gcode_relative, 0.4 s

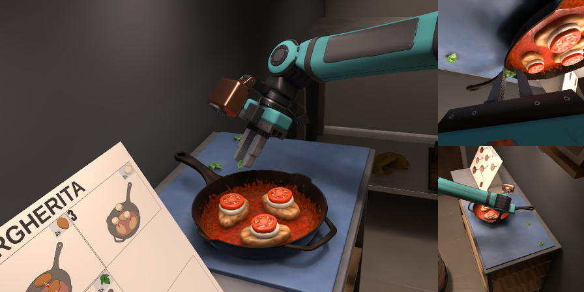R 835 61 96, 16 59 -79, -97 25 -1, 24. Camera 294 636 518, 66 -61 -44, -71 -70 -8

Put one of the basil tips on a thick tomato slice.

G91 G1 X-29.7 Y59.6 Z-3.1 A0.2 B-0.3 C5.3 S19.3
